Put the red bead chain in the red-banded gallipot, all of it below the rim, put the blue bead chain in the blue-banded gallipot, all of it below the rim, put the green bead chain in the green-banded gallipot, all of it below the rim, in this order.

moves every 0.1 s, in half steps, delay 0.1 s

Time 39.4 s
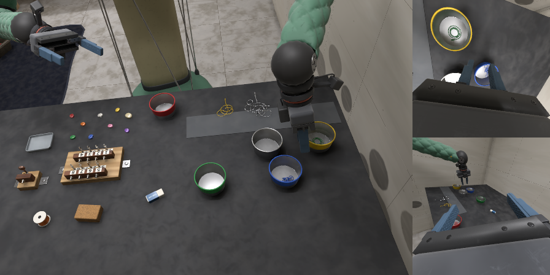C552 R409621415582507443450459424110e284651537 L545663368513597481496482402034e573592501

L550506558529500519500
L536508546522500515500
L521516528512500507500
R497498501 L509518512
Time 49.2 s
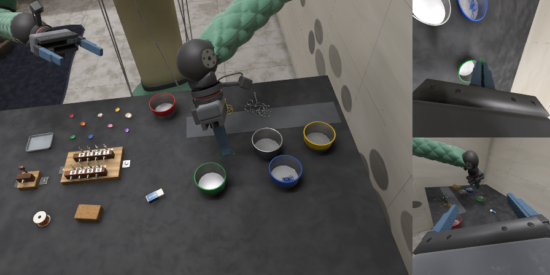C552 R409621414582507443450459424110e284651537 L489654354522580445491445417003e552601486

L460498489490500497500
L483496497
hold
hold
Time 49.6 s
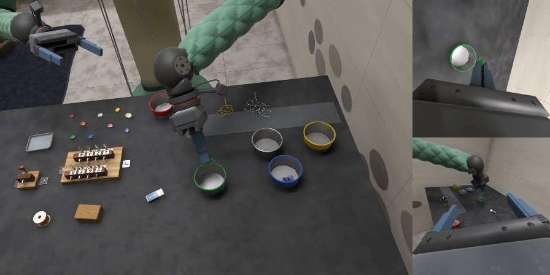C552 R409621414582507443450459424110e284651537 L483654352524578441490442419003e548602484

hold
hold
hold
L503498502
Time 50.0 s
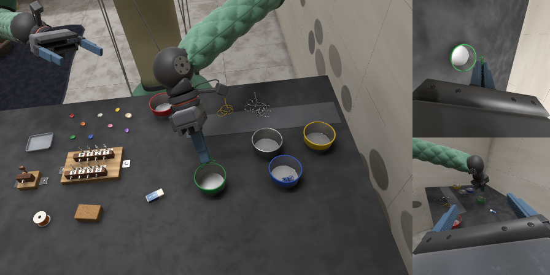C552 R409621414582507443450459424110e284651537 L483654352524578442490442419003e548602484

hold
hold
hold
hold
